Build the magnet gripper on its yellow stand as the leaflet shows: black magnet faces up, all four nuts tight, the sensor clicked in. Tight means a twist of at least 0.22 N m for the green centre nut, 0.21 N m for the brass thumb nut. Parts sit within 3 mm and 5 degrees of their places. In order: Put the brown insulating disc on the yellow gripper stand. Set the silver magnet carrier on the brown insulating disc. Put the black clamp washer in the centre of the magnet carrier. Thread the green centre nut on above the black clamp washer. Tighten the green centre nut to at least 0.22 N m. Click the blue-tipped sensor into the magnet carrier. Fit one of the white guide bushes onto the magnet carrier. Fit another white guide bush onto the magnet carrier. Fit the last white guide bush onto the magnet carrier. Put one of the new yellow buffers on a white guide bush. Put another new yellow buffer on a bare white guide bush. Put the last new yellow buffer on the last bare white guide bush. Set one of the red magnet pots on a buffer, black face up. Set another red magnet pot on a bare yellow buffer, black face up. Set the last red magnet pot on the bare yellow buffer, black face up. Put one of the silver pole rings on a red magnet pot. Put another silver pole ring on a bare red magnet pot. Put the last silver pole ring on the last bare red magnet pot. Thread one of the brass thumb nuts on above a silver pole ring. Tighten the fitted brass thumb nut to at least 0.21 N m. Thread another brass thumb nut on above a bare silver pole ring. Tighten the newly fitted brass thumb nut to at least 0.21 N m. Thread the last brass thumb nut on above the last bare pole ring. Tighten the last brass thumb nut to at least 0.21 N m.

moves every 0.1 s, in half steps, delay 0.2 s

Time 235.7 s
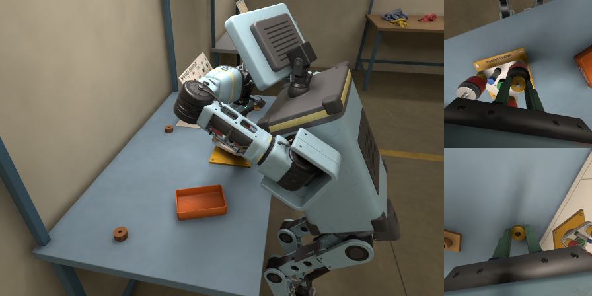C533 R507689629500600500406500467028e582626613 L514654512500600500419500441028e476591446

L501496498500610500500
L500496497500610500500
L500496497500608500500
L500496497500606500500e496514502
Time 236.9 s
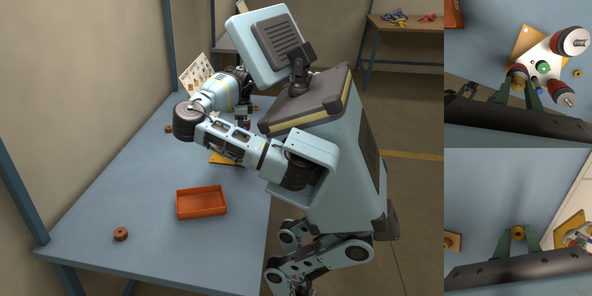C533 R507689629500600500406500467028e582626613 L514654512501600500512500599028e472606448

L499496502502610501500e499514504
L499496502502608501500
L499496502502606501500
L499496502500588500500
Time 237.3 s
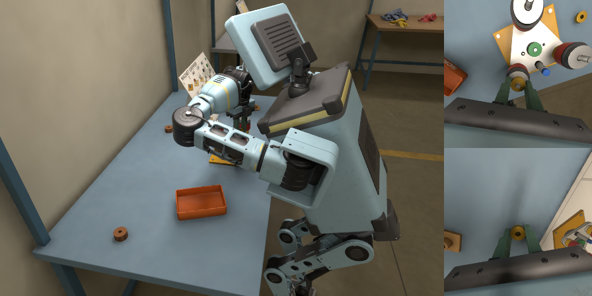C533 R507689629500600500406500467028e582626613 L514654512501600500586499550028e471611450

L499496502500564500500
L499496502500538500500
hold
hold
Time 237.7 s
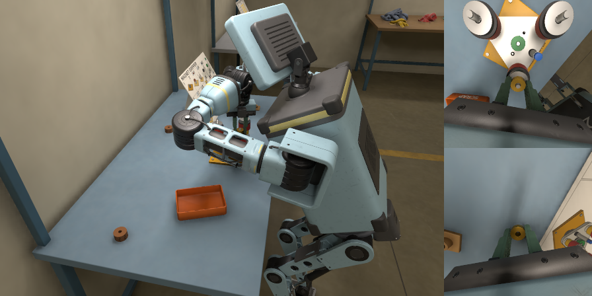C533 R507689629500600500406500467028e582626613 L514654512501600500600499506028e471614450

L500500500500500500500
hold
hold
hold
L500500500500500500512
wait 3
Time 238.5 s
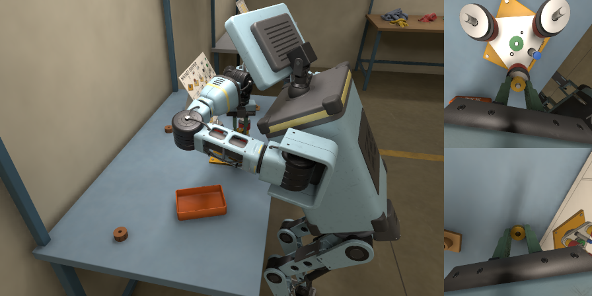C533 R507689629500600500406500467028e582626613 L514654512501600500600499503033e471614450

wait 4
L500502500500502500500
hold
hold
hold
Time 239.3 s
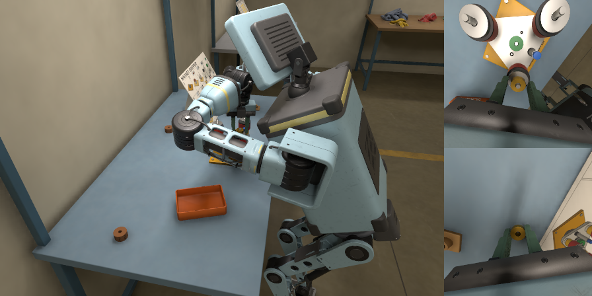C533 R507689629500600500406500467028e582626613 L514654512501600500600499502040e471614450

R499478494500492500500e500498500 L498468499500496500500e503460490
R497454485500482500500e503484500 L492440491500492500500e505434478
R493444461500474500500 L473442460502484501500e492446450
R490448438500466500500 L455462428500476500500e480456413
R486446428500462500500 L442470413500474500500e477466392
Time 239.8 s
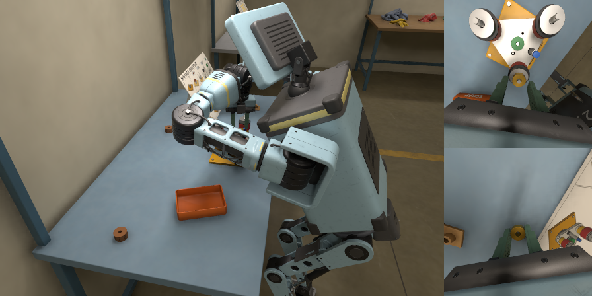C533 R506684628500600500408500461028e582624613 L513648511501600500600499505040e471607448

R488450426500462497500 L439478410500474500500e481484390
R488454426498462499500 L442484413500472500500
R488456426500462500500 L442486413500472500500
R486456425500464500500 L440490411498474499500
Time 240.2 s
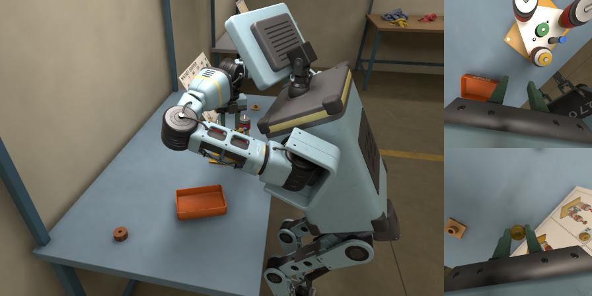C533 R504673613500600500422500438028e581620612 L502641494500600501597500523040e467601427

R486456425498464499500 L439494410497474500500e504514396
R486458425498462499500 L439500410499472502500e512514392
R486460425500462500500 L440502411499472502500e517520398
R487462423499462502500 L440506411500474500500e524524399
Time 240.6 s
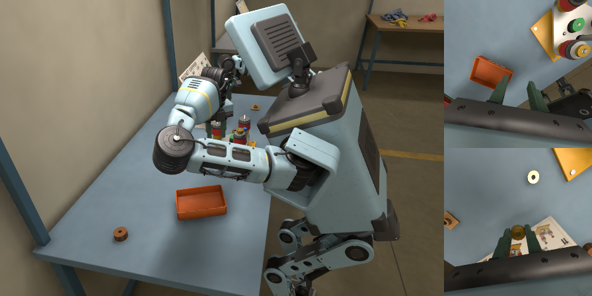C533 R502664597500600500443500418028e577617611 L489639474501600501590499543040e466603404

R487464423497462500500 L439510410500474500500e531526404
R487466423498464499500 L440512408497474500500e533528414
R486468422500464500500 L442514415497474500500e534526425
R486468422500462500500e458474476 L453514431500478500500e533520437
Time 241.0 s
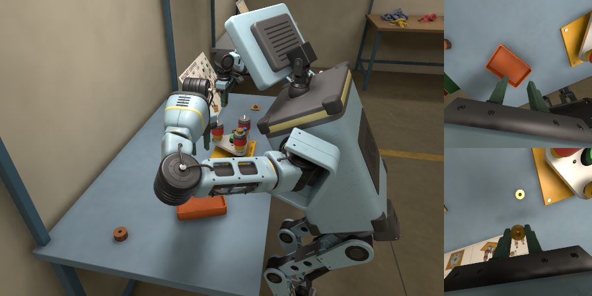C533 R498655578500600500472500404028e567612607 L475640452500600501578499562040e474610377

R486470422500462500500 L464512448500484500500
R486472422500464500500 L481506472499492502500
R486476422498462499500
R487476420498462499500e453478465 L500500500
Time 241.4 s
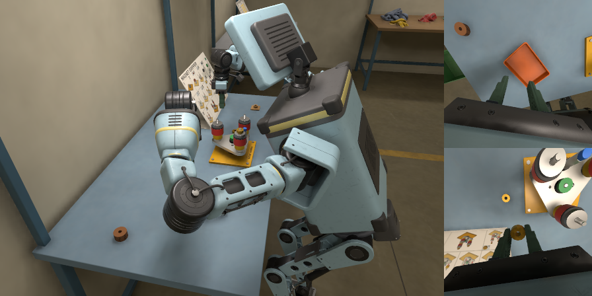C533 R496648563500600500496500400028e560608603 L466643439501600501569499572040e479613367

R485478419499462502500
R485478419499464502500
R486486425500466500500
R490506448500476500500
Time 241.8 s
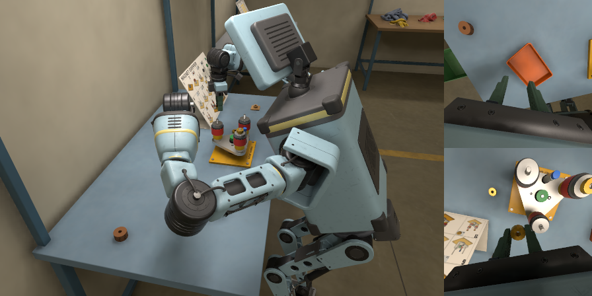C533 R493643543499600500528500404028e547603593 L466643438500600500568500573040e479613367

R495522471500486500500
R500518490
hold
R500500500
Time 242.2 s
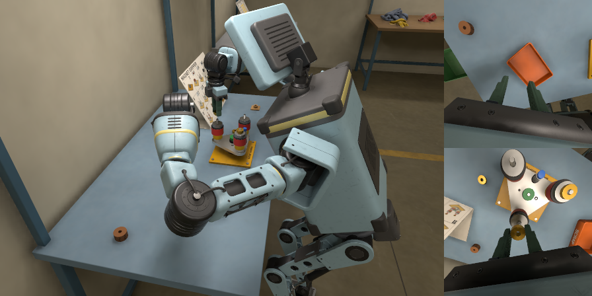C533 R491644534500600500542500409028e542604589 L465643438500600500568500573040e479613367

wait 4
R500500500
hold
hold
R500510500
R502518501497500500500
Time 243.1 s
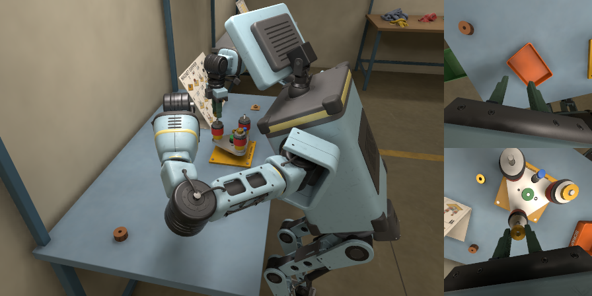C533 R491645533500600500543500410028e542605589 L466643438500600500568500573040e479613367

R502520501e505506507
R499516502
R500508500
R500502500
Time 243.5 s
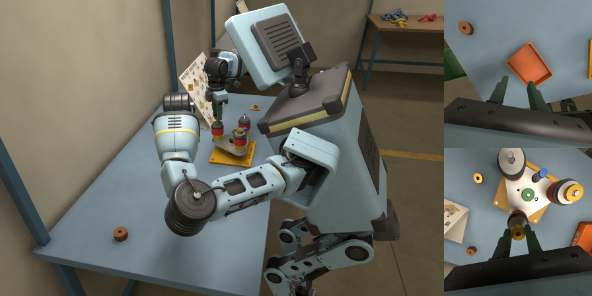C533 R491648534500600499543499410028e542606590 L466643438500600500568500573040e479614367

hold
hold
R500506500
R500510500
R500512500
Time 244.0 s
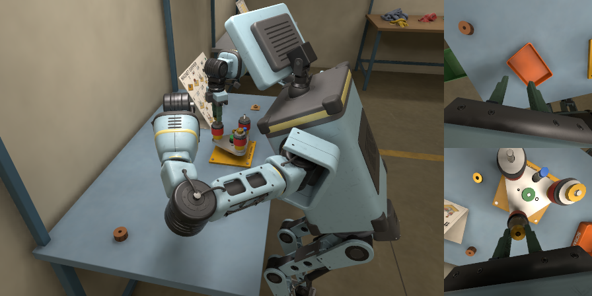C533 R491649534499600499543499410028e542606590 L466643438500600500568500573040e479613367

R500510500500508500500
R500506500500544500500
R500502500500582500500e503484497
R500502500500602500500
